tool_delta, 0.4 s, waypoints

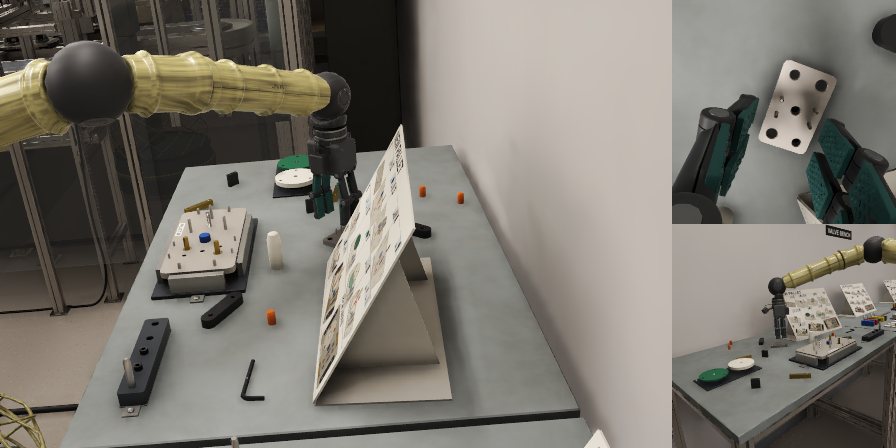R -49 605 1378, -1 100 0, 79 1 -61, 52. Base. Camera 672, -3 42 91, 100 8 0

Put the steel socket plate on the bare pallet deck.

R511508515499501506500 B500500500
